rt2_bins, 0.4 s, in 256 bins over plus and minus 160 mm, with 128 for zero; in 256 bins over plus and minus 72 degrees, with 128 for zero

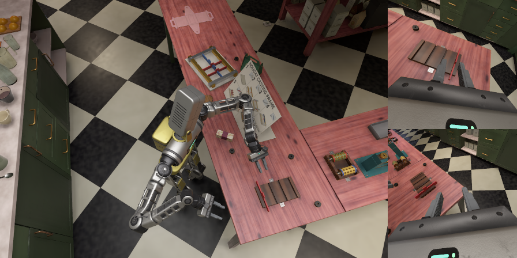R 434 -267 1216, 83 17 -53, 21 -98 0, 46. L 540 95 1135, 68 -47 -57, -57 -82 0, 28. Base. Camera 478 -531 2547, -27 41 -87, 87 49 -3

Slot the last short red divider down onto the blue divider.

0 128 128 128 128 128 128 148 158 86 84 131 131 116 189 128 128 128
